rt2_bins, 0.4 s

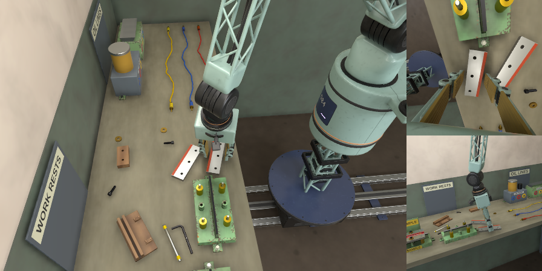R 608 188 32, -6 -20 -98, 96 -29 0, 62. Base. Camera 718 784 849, -7 -64 -77, -100 10 0

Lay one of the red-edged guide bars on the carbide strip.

0 128 128 128 128 128 128 210 128 128 128
